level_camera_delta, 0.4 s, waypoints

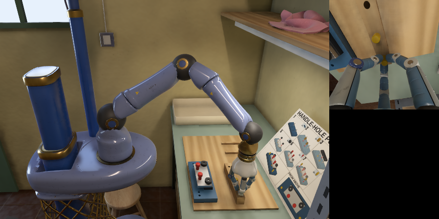R 284 680 675, 0 100 0, 72 0 -69, 8, tips 0 -11 146, 11 6 146, -11 6 146. Base. Camera 744, 0 45 89, 100 1 0

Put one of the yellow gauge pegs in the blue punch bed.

R467477500500499500492t500515491i481489487m519489487 B500500500
